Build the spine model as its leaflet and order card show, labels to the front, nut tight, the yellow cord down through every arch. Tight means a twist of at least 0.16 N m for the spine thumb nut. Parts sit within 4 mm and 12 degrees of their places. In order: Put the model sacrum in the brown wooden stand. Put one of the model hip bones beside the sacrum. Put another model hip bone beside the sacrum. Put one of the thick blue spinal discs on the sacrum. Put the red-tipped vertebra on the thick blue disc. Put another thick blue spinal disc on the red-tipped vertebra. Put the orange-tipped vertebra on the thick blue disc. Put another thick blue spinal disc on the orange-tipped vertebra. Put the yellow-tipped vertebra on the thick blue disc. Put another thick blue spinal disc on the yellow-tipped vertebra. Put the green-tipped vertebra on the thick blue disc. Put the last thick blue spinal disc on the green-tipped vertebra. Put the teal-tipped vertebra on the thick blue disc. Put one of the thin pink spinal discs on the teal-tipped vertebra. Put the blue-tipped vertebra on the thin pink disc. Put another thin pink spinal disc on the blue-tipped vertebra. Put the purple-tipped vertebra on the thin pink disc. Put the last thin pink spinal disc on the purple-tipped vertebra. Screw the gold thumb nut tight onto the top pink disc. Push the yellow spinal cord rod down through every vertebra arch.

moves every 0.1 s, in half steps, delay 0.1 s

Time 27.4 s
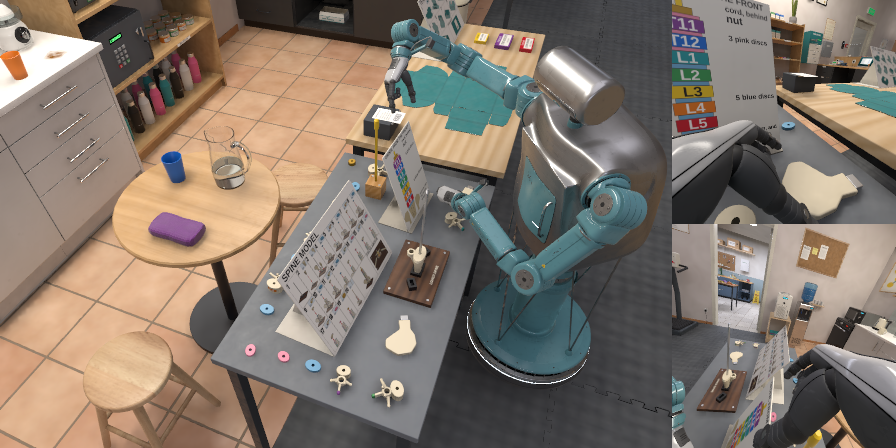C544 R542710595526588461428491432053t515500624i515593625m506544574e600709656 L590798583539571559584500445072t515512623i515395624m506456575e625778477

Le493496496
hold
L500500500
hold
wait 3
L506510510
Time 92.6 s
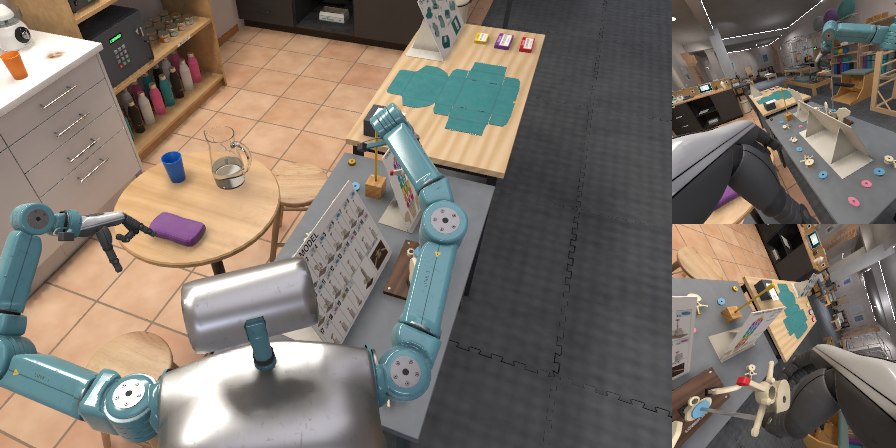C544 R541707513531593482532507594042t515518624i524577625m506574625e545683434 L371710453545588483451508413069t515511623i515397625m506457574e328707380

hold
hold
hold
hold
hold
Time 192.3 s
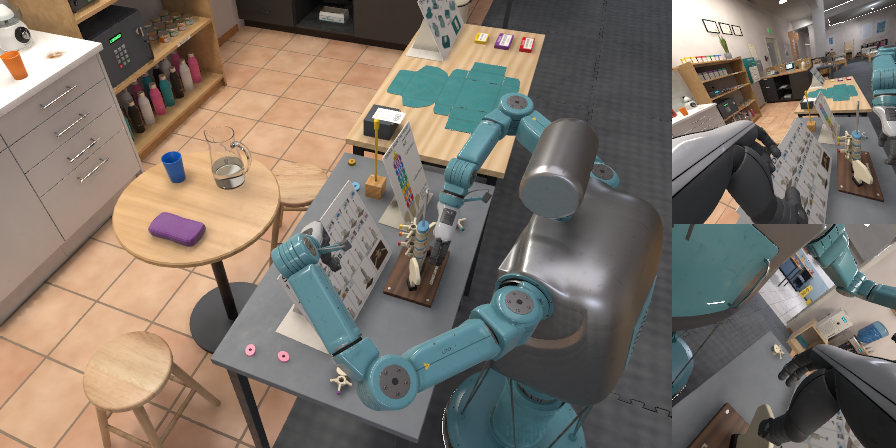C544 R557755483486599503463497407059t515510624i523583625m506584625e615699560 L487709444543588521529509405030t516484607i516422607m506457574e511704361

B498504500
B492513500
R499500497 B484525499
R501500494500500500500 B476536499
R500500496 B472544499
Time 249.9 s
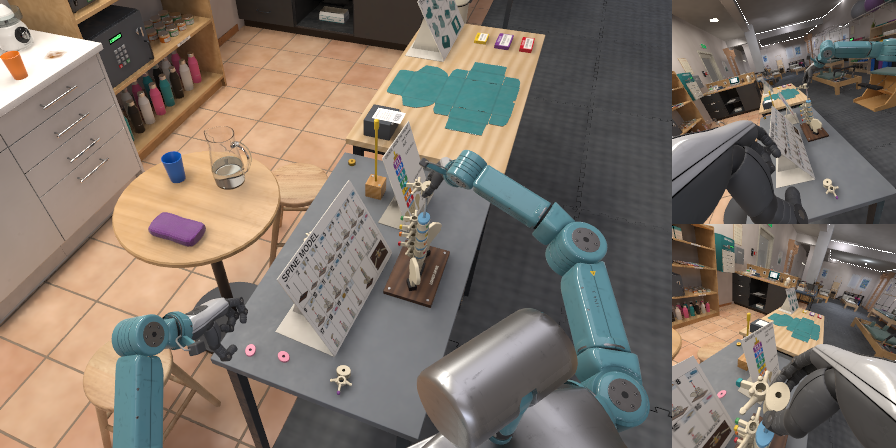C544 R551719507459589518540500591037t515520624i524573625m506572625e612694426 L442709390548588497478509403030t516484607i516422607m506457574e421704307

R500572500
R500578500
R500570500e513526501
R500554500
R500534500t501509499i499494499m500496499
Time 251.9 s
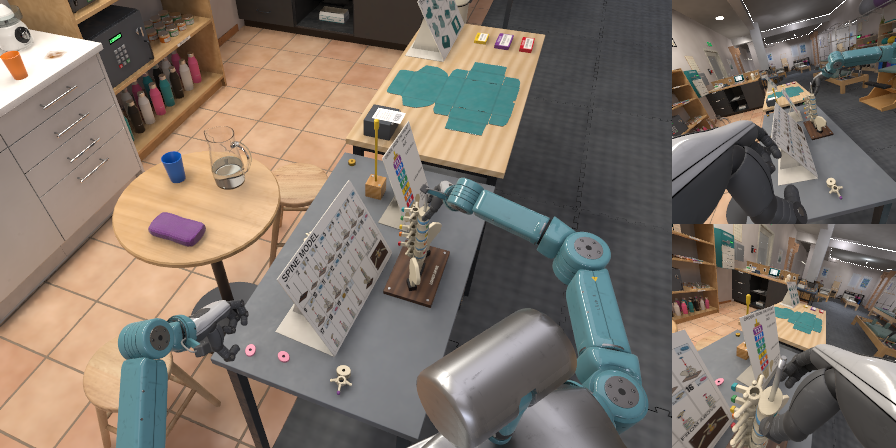C544 R553736506459589518540500592053t515512625i524580625m506581625e619702427 L442716393548588500484508402027t516482606i516424607m506457574e420706306

R537458450503464499500 L500608548496470503500t500501500i500499500
R543462432503450499500e597492465 L501612551498470503500
R545464424502440501500 L502614554499470502500
R545466420502436501500 L500614553497468501500
R545468420503436502500 L500616553496468503500e502524529
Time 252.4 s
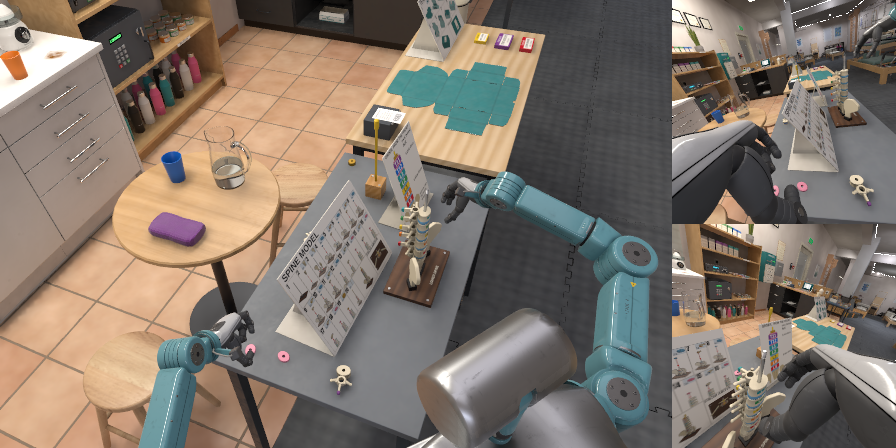C544 R564724489455589503500497600054t515512625i524581625m506581625e644700418 L442747408545589510512505401027t516482607i516424607m506457574e421714308

R545468420503436504500 L500614553496470503500e504524541
R545468420503436504500 L502614554497470501500
R542466420501434503500 L502614554497468501500
R541468422501436503500 L501614551497468501500
R538470427501440503500 L503606548497472501500
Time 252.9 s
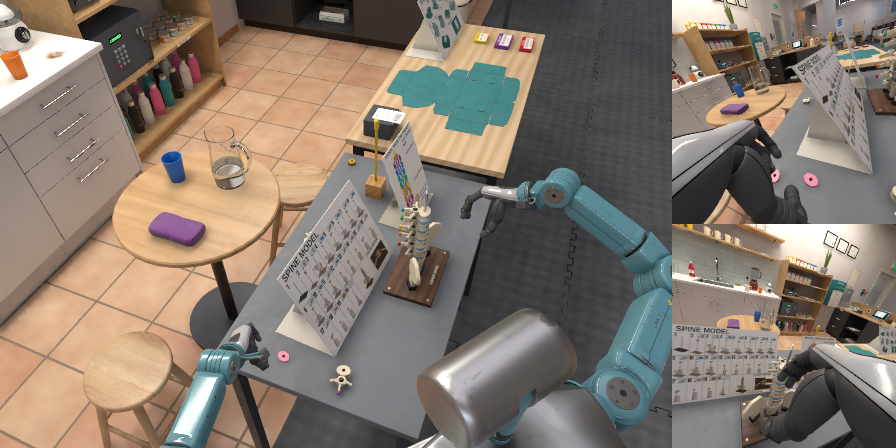C544 R575716469457589482450494587054t515512625i524581625m506581625e656702410 L442774421541589517536501407027t516482607i516424607m506457574e422721318

R536474435501446503500 L506596542499478502500
R527480448498458503500 L507576533499484502500
R520486461498468503500 L508556523499488502500
R514490476499480502500 L506534515
R508494486498488499500 L505520507e507506513
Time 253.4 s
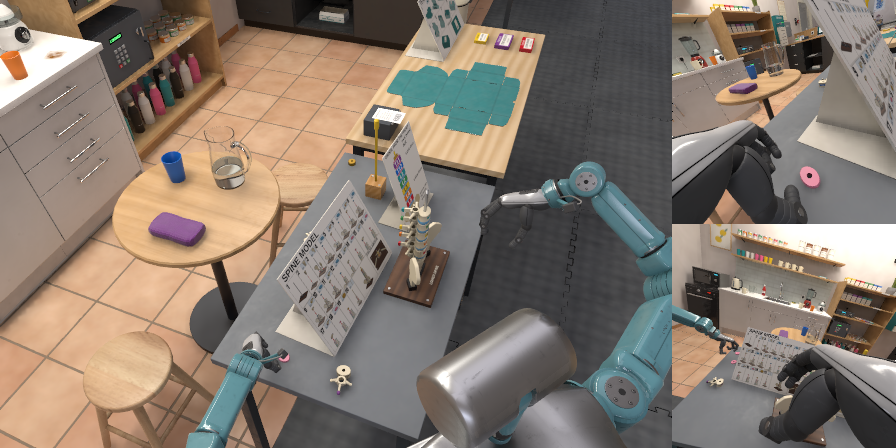C544 R584710453466588467419491558054t515512625i524581625m506581625e660703407 L443797431538590523552500415027t516482607i516424607m506457574e428733330

R502496492498494499500 L503510504
R499498497500496500500 L501506503
R501500498
L500500500
hold
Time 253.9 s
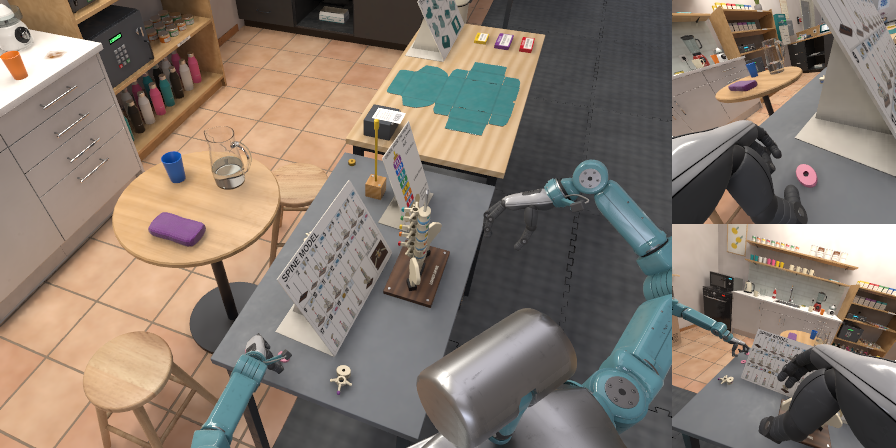C544 R585709451468588465416491553054t515512625i524581625m506581625e660703407 L444800432537590523553500415027t516482607i516424607m506457574e429734332

hold
L506506506500492500500
L512512511500486500500
L519520515500480500500
L521526516500476500500
L521532516501484498500
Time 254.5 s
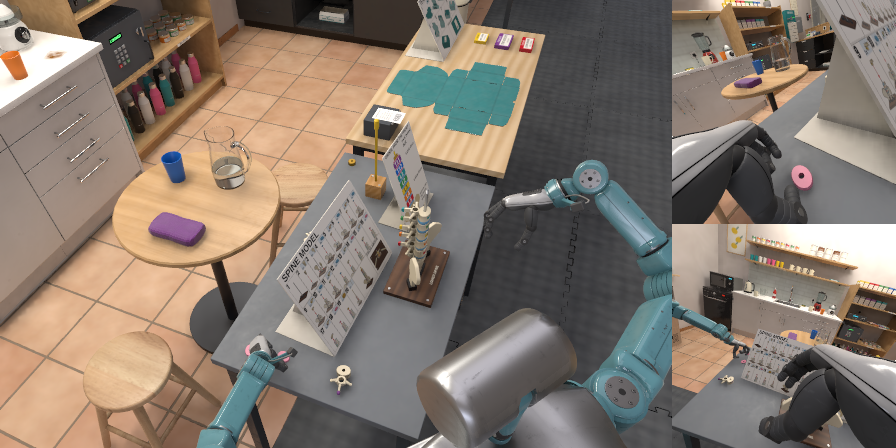C544 R585709451468588464416491553054t515512625i524581625m506581625e660703407 L446802434535590526560500420027t516482607i516424607m506457574e431737333

L516534516500492500500t500497500i500503500
L510526510t501491500i501508500
L507514504t502488500i502512500
L502504501i501511501
Lt500501499i500501499
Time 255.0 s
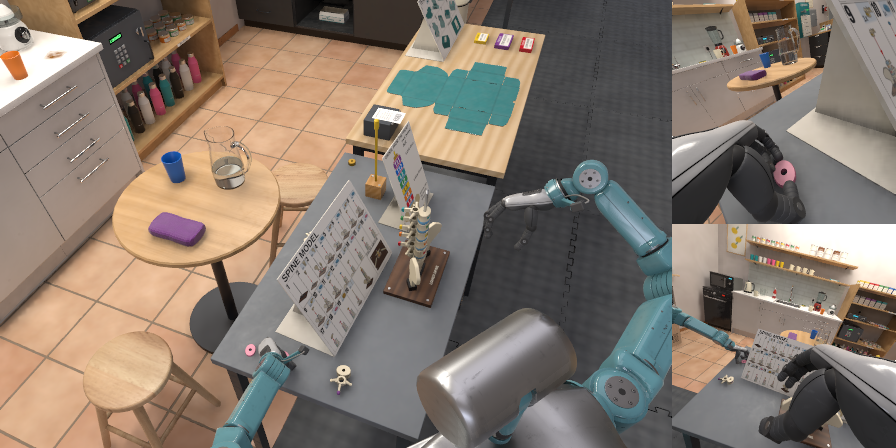C544 R585709451468588464416491553054t515512625i524581625m506581625e660703407 L450809437533590529567500425019t517477607i517429608m506457574e436743337

L500504500500500500500i500503497m500500499
Lt499497497i501504497m500500497
hold
Lt500494498i501506498m500500497
L500500500i501507498m500500497
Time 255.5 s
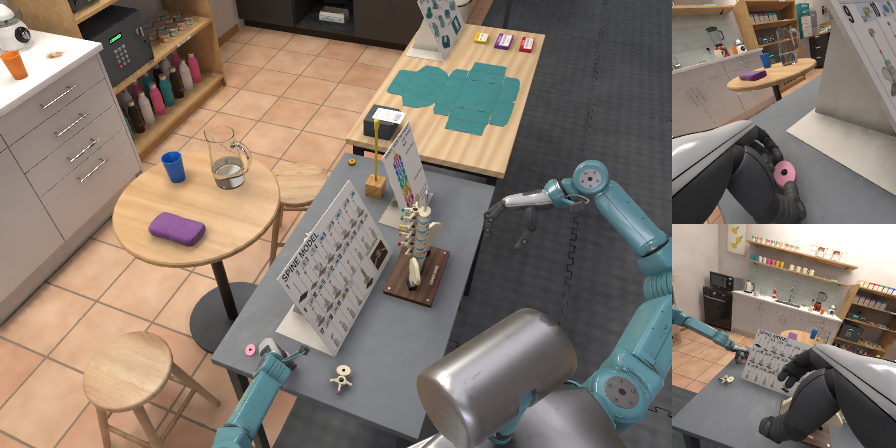C544 R585709451468588464416491553054t515512625i524581625m506581625e660703407 L450809437533590529567500425020t517478607i517430607m506457571e436743337

L500488500m500500497
L498470499m500500497
L495442502
L492418502m500500497e476456494
L482398504500496500500e473444494
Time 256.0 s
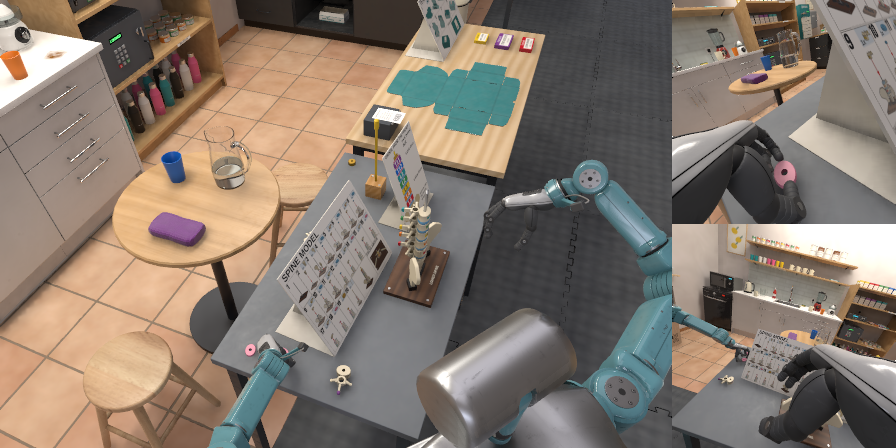C544 R585709451468588464416491553054t515512625i524581625m506581625e660703407 L449802437533590529567500426020t517478607i517430608m506457567e434741336

L472384505500494500500
L465378506500494500500m500499498
L465378506498496499500
L467378507498496499500
L468378507500494500500e491444504
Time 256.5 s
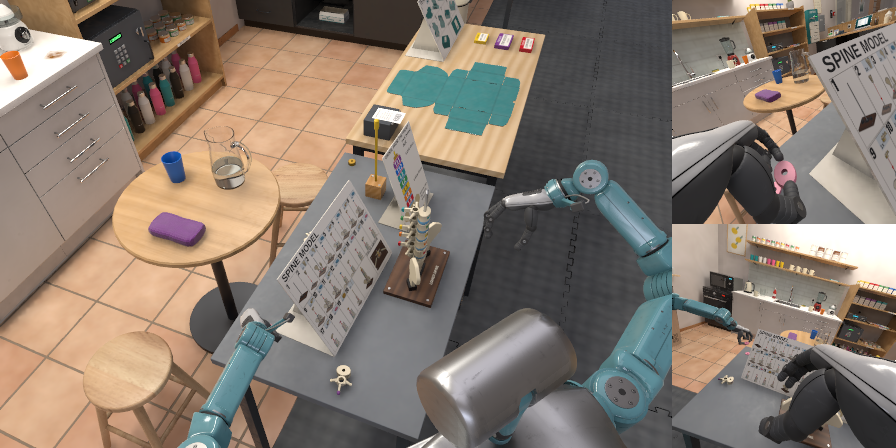C544 R585709451468588464416491553054t515512625i524581625m506581625e660703407 L442772439531590531570500429020t517478607i517430608m506456564e428727334

L467378507500494500500
L467378507500494500500
L469380506500494500500
L472386505500494500500
L476402505500496500500
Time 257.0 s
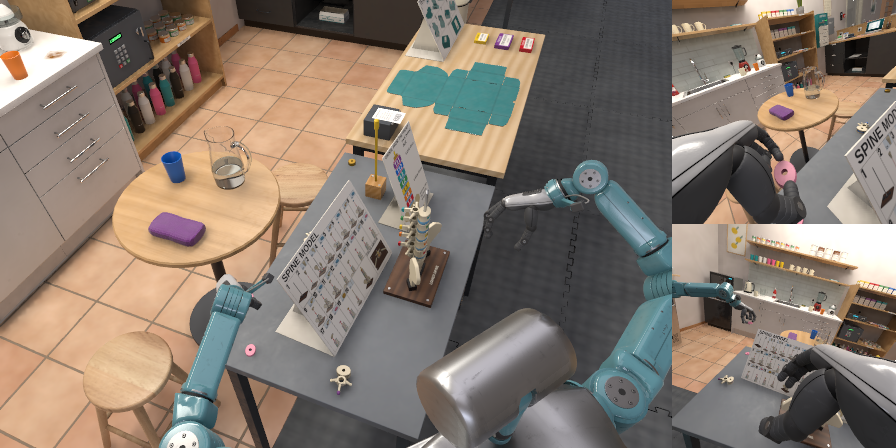C544 R585709451468588464416491553054t515512625i524581625m506581625e660703407 L433740440530590533574500432020t517478607i517430608m506456563e427713337

L481422505500496500500e508458514
L486446504
L492466502
L496486500
L497496501
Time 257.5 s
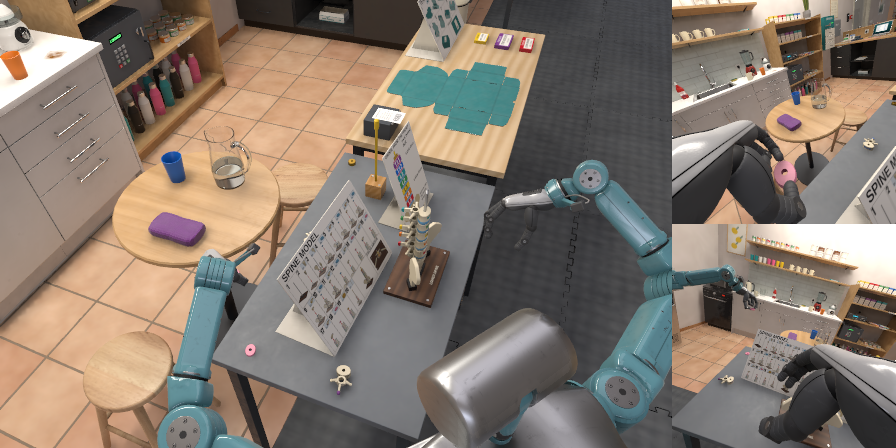C544 R585709451468588464416491553054t515512625i524581625m506581625e660703407 L429721441529590533576500435020t517478607i517430608m506456563e429704340

hold
hold
hold
B500502496
B499507489
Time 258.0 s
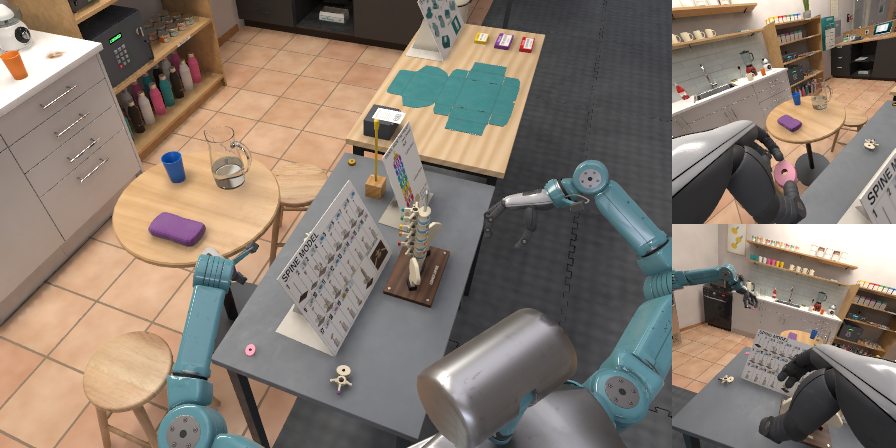C544 R585709451468588464416491553054t515512625i524581625m506581625e660703407 L429721441529590533576500434020t517478607i517430608m506456563e429704340

B499512481
B499516473
B498521466
B498525459
B498529452
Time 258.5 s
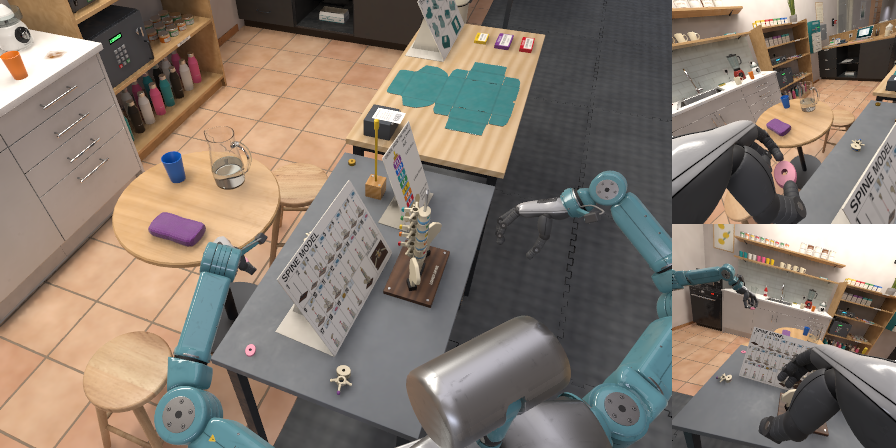C544 R592709444465588468421491561054t515512625i524581625m506581625e661703395 L435721450532590530569500427020t517478607i517430608m506456563e425704348

B498533446
B498537441
B499540436
B499542431
B498544427
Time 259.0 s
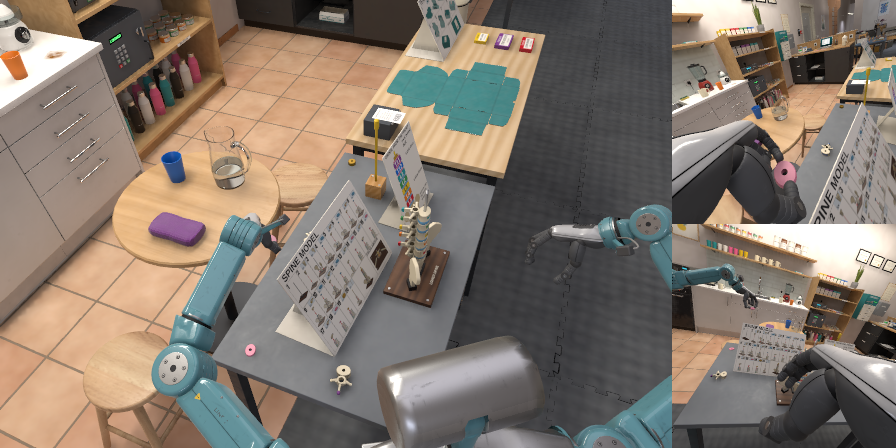C544 R603709426459588477437491577054t515512625i524581625m506581625e660703364 L451721467538590522551500414020t517478607i517430608m506456563e420704369

B498546424
B498548422
R499500502 B499549420
B499550419
B499550419
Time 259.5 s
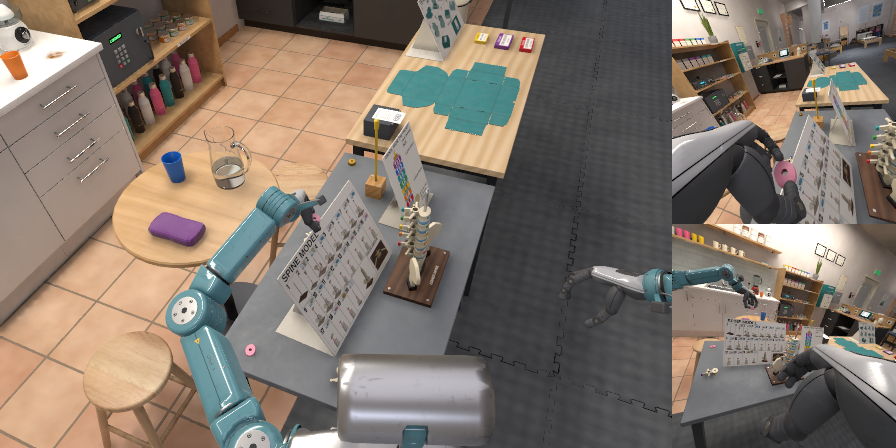C544 R611709399453588490463491592054t515512625i524581625m506581625e648703323 L479721484543590510522500403020t517478607i517430608m506456563e419704399

B498549420
B498548421
B498547423
B499545426
B499543430
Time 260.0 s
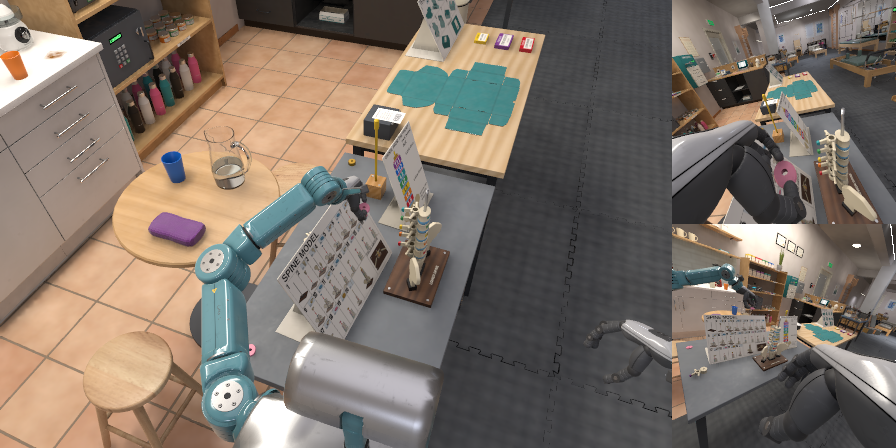C544 R611709370453588505493491599054t515512625i524581625m506581625e622703287 L511721491544590496492500400020t517478607i517430608m506456563e428704428

B498540434
B498537439
B498534444
B498530450
B498526457
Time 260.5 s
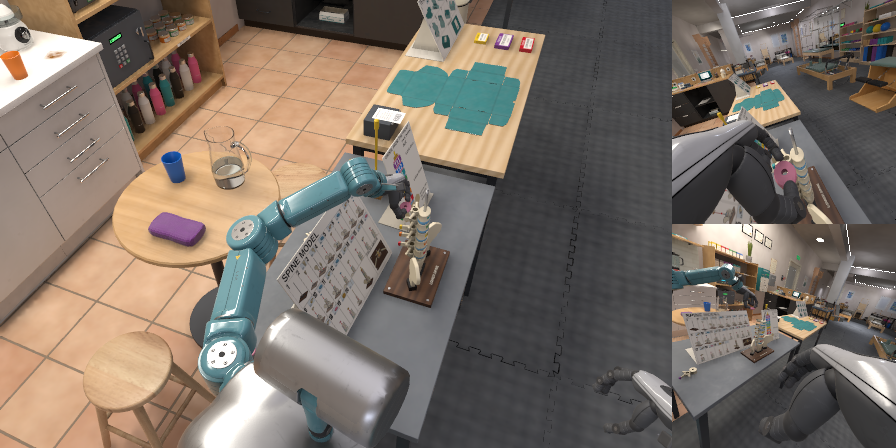C544 R605709349455588516517491598054t515512625i524581625m506581625e595703264 L536721490542590486468500405020t517478607i517430608m506456563e442704449

B499522464
B499518471
B499513478
B499508486
B499504494
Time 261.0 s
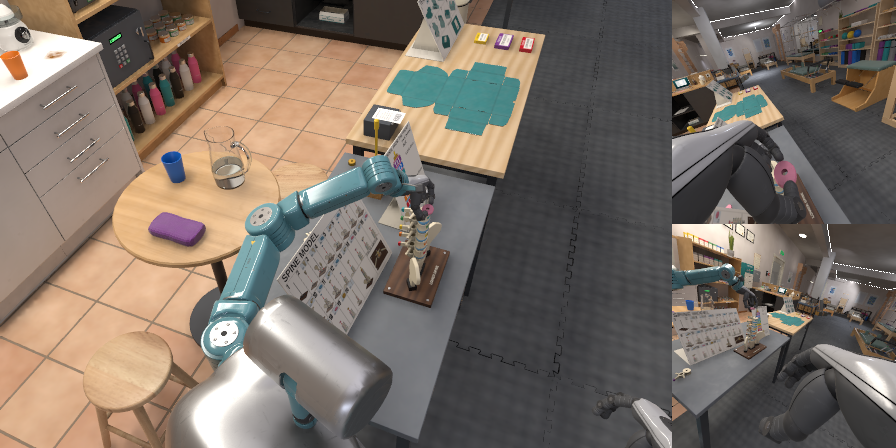C544 R600709339457588521528491596054t515512625i524581625m506581625e579703255 L549721487540590481457500410020t517478607i517430608m506456563e451704459

hold
hold
hold
L504494514
L507486533500498500500
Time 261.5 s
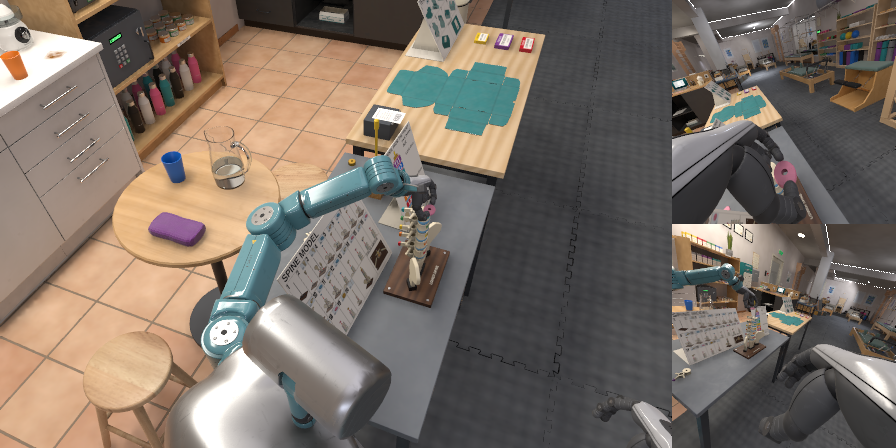C544 R600709338457588521529491595054t515512625i524581625m506581625e577703255 L549721487540590481457500410020t517478607i517430608m506456563e452704460

L510480560500496500500
L509480578500494500500
L506492575
L503504561502496501500
L502508538
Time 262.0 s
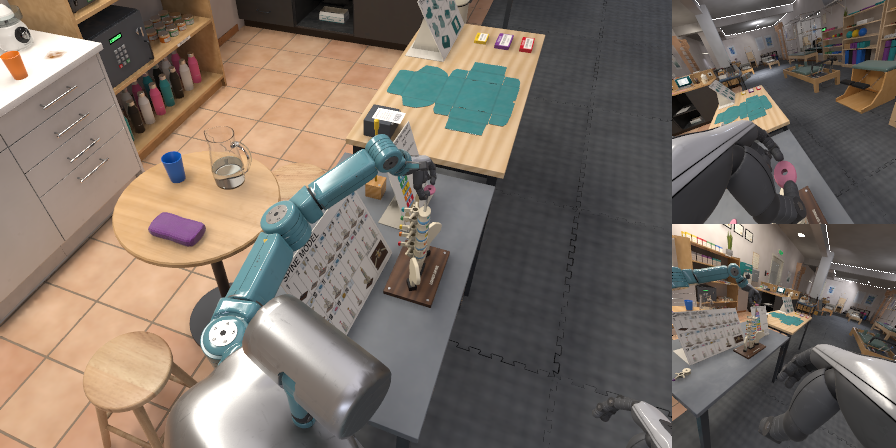C544 R600709338457588521529491595054t515512625i524581625m506581625e577703255 L551717503540590481460499409020t517478607i517430608m506456563e461700457

L501506519
hold
L499500502501498498500
L500500500
hold
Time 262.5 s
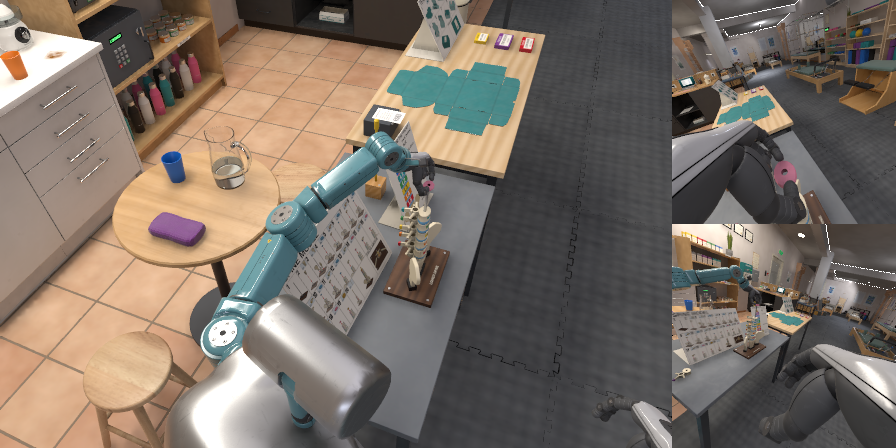C544 R600709338457588521529491595054t515512625i524581625m506581625e577703255 L551718507541590483461500408020t517478607i517430608m506456563e464700456

hold
L500500500
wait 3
L498500499501502503500
L498504499
L498508499
L499510502
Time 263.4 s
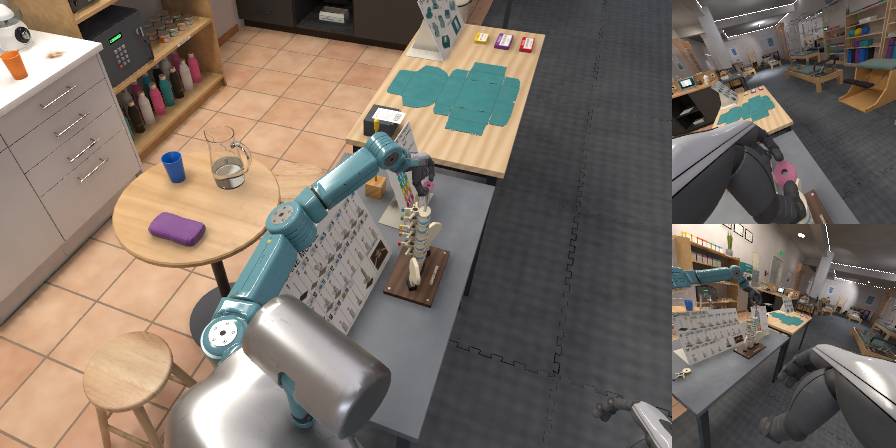C544 R600709338457588521529491595054t515512625i524581625m506581625e577703255 L551719507540590483460500408020t517478607i517430608m506456563e464700456

L499510502
L500510500
L500512500
L500512500
L500512500
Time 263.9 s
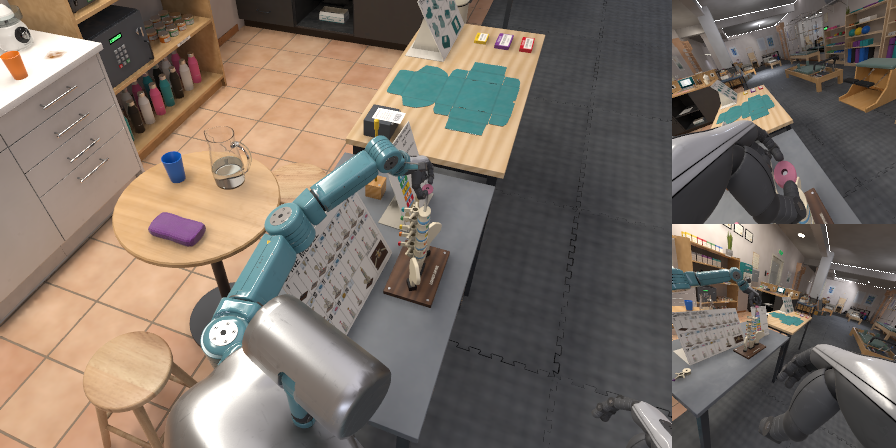C544 R600709338457588521529491595054t515512625i524581625m506581625e577703255 L551722507539590483460500408020t517478607i517430608m506456563e463702456

L500508500
hold
hold
hold
L500514500
L500532500
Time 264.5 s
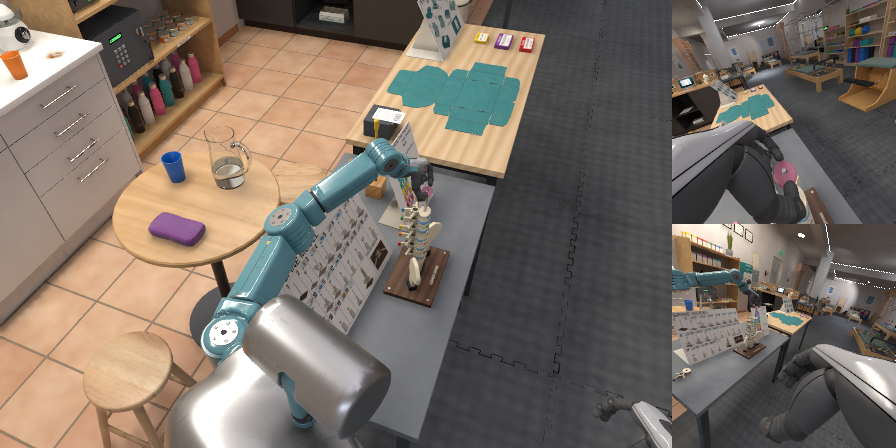C544 R600709338457588521529491595054t515512625i524581625m506581625e577703255 L551723507540590483460500408020t517478607i517430608m506456563e463703457

L500556500498500499500
L500568500
L500562500e484524505
L500544500t500497499i501506498m500499499e487516502
L498526499t500499500i500502500m500499500
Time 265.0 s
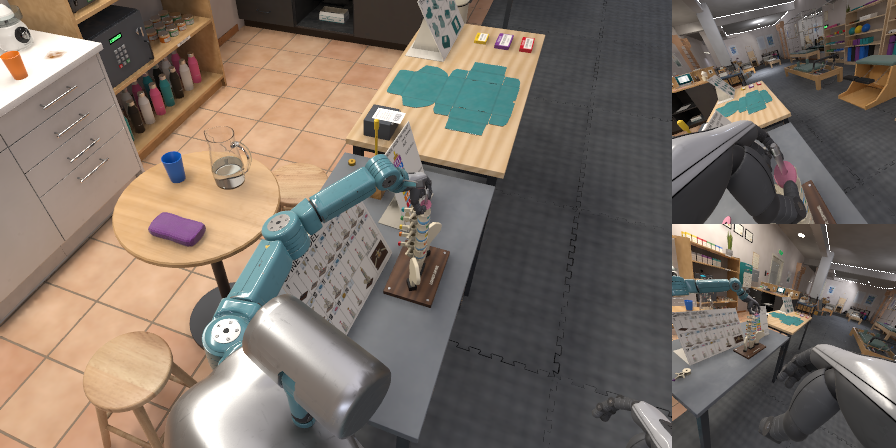C544 R600709338457588521529491595054t515512625i524581625m506581625e577703255 L551737507540590482460499408020t517478607i517430608m506456563e459709458

L500514500t500501500i500499500m500501500
Lt500502500i500498500m500501501
Lt500503500i500497500
Lt499503500i499496500m500500503
Lm500500506
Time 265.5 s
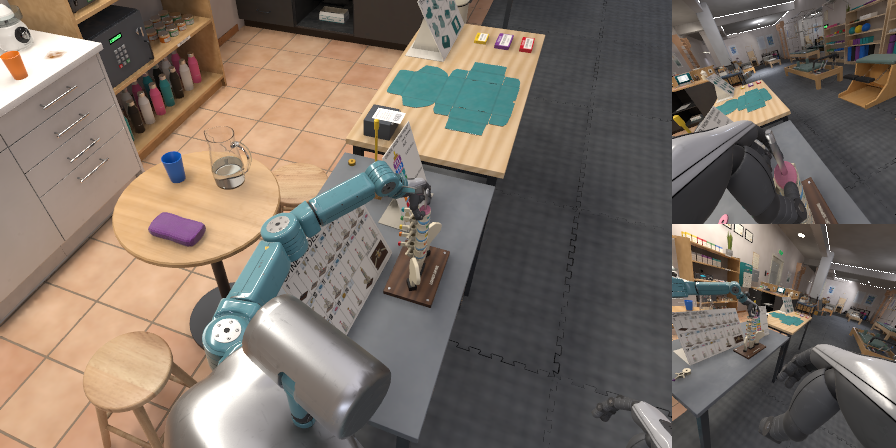C544 R600709338457588521529491595054t515512625i524581625m506581625e577703255 L551740507540590482460499408024t517480607i517428608m506456564e459711458

L500498500m500500506
L495490502m500500506
L489478503m500500505
L483462506
L477452508502504501500
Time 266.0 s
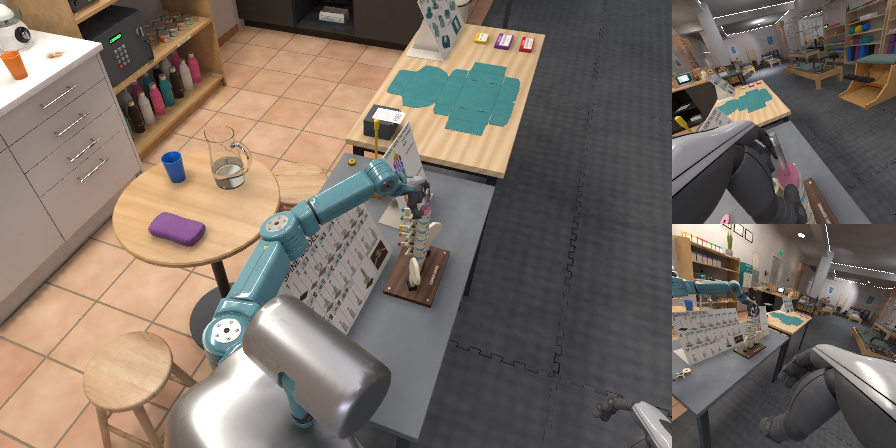C544 R600709338457588521529491595054t515512625i524581625m506581625e577703255 L550738508540590482460499408026t516482607i516425608m506456572e458710458

L469452506503514504500
L463458500504526509500
L458466493510538515500
L454474488513548518500
L454486484514552517500
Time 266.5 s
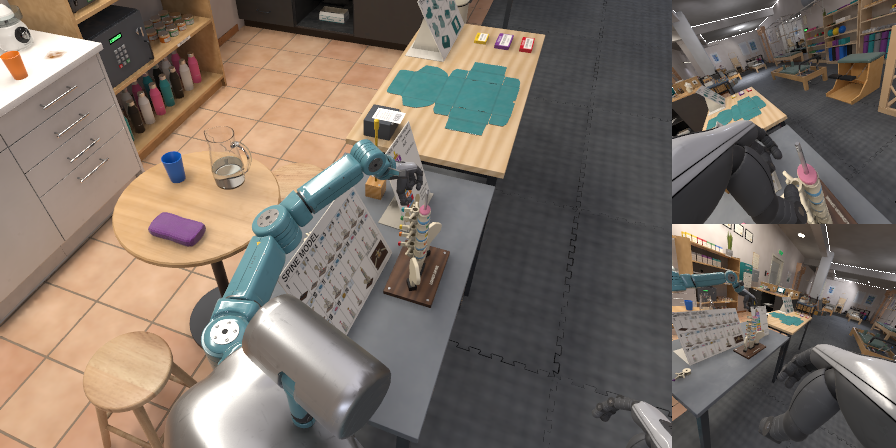C544 R600709338457588521529491595054t515512625i524581625m506581625e577703255 L541727508531593480445500417026t516482607i516425608m506456574e454705459

L457496483515550515500
L463502484514542512500
L472506484510534510500
L481506489508524507500
L488504493505514503500
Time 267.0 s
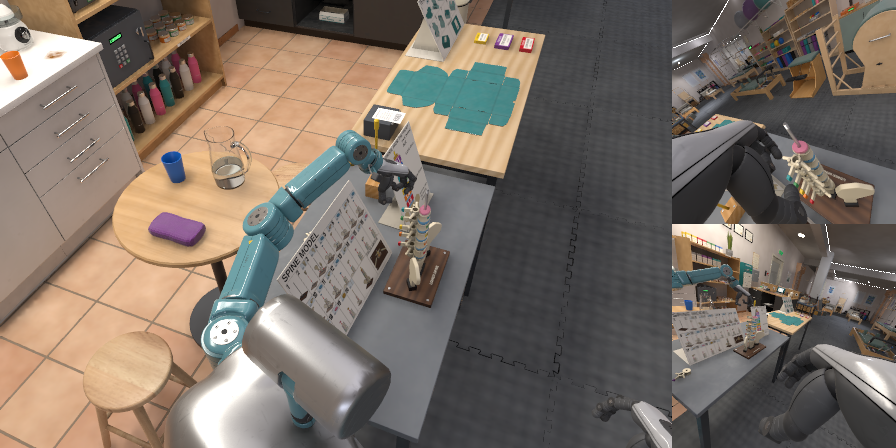C544 R600709338457588521529491595054t515512625i524581625m506581625e577703255 L529726503510598484415500447026t516482607i516425608m506456574e449705460

hold
L498502499
L500502500499500502500
hold
hold
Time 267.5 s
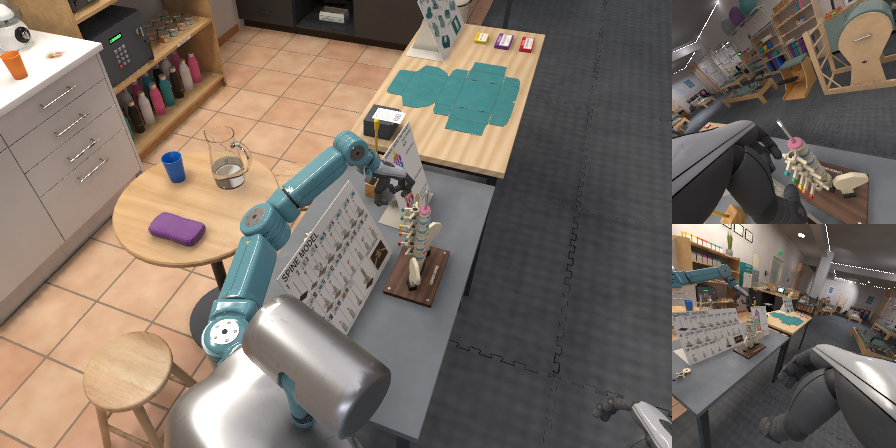C544 R600709338457588521529491595054t515512625i524581625m506581625e577703255 L528726503508599485413500451026t516482607i516425608m506456574e448705460

hold
Lt501501503i500496505m500500504
Lt503509512i501487514m499499521
Lt501519516i505476516m498478542
Lt497526512i506476509m500445544
Lt498521505i506488503m501447528
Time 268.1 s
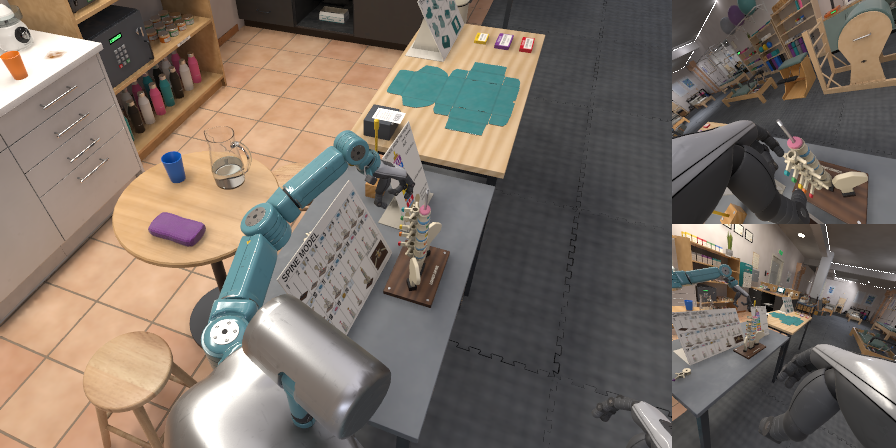C544 R600709338457588521529491595054t515512625i524581625m506581625e577703255 L528726503508599485413500451045t518491619i517410623m505454598e448705460

Lt499510500m502461508
Lt500504499i502498500m501482500
hold
Lt499496501i501500500m500500499
L500498500t500490501i500506500m500508500
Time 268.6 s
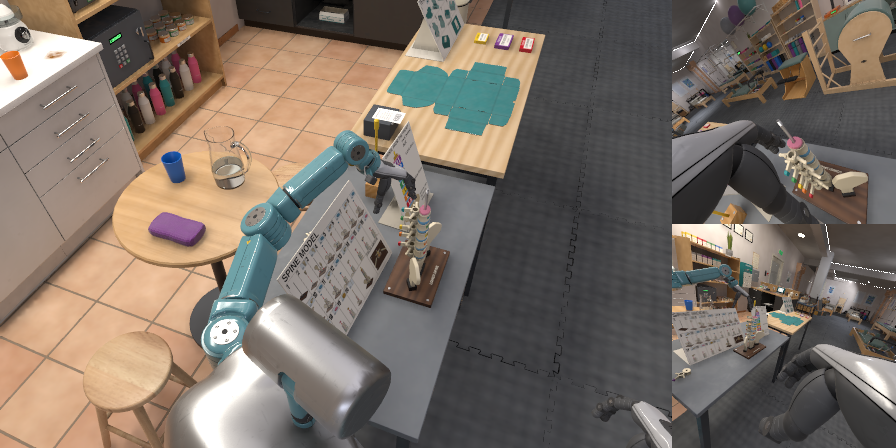C544 R600709338457588521529491595054t515512625i524581625m506581625e577703255 L528726503508599485413500451096t515511623i524396625m506394625e448705460

Lt500489501i500511500m500512500
L500498500t500488500i500511500m500512500
Lt499489500i500511500m500512500
Lt499489500i500512500m500512500
Lt500499500i500499500m500501500
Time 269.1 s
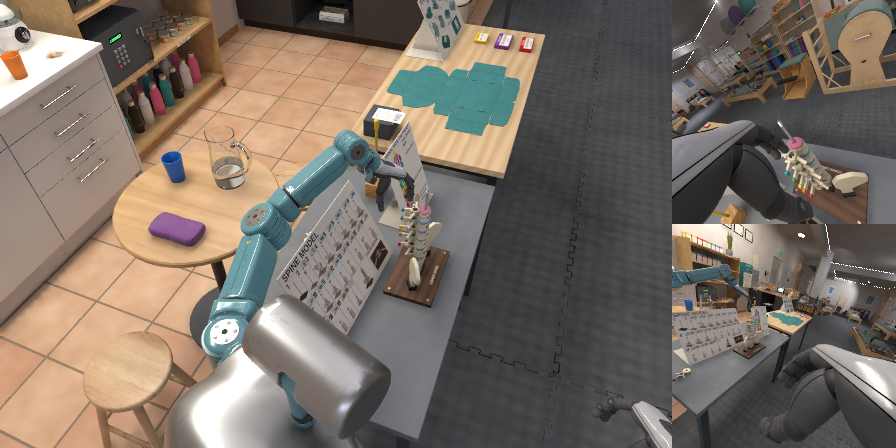C544 R600709338457588521529491595054t515512625i524581625m506581625e577703255 L528726503508599485413500451067t515494625i524412626m506411625e449705460

Lt501495500i500501500m500502500
Lt500497500i500504500m500504500 B503503503
Li500503500m500505500 B511510513
Lt500497500i500504500m500505500 B521521527
Li500501500m500501500 B530531539
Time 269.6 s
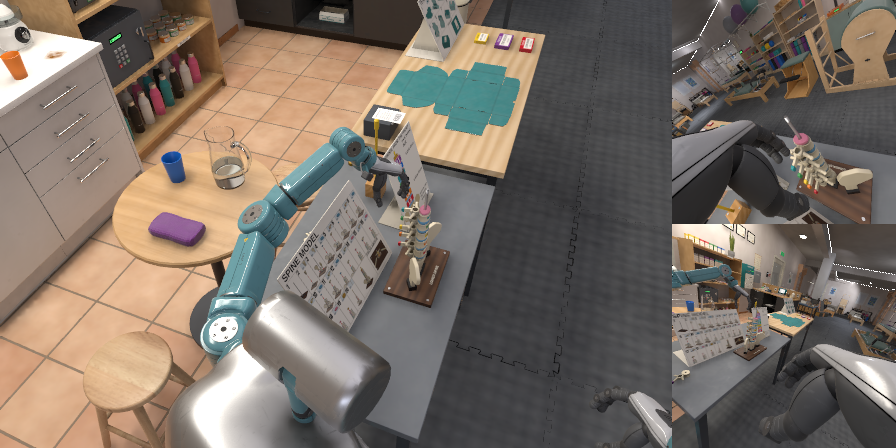C544 R600709345457588521526490596054t515512625i524581625m506581625e578703259 L524725508508599486414500449056t515488625i524417626m506418625e447705463

Lt500494499i500503499m500502499 B536538546
Lt500501500i500501500m500501500 B538540548
Lt500497500i500503500m500503500 B536538546
Lt500502500i500501500m500500501 B531533541
B523524531
